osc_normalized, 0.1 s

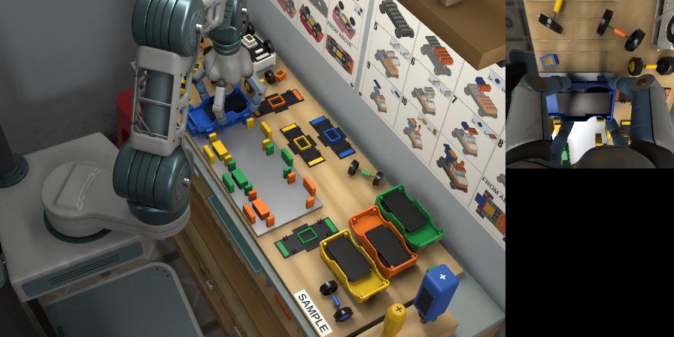R 445 170 79, 0 -1 -100, 76 -65 0, 94, tips 0 -56 156, 56 0 157, 0 57 157, -57 0 157. Base. Camera 51 -813 1135, 26 57 -78, 91 -42 0

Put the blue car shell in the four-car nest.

[0.000, 0.000, 0.000, 0.000, 0.000, 0.000, -0.25, 0.000, -0.012, 0.000, 0.012, 0.000, -0.001, 0.000, 0.013, -0.001, -0.013, 0.000, -0.001, 0.000, 0.000, 0.000]
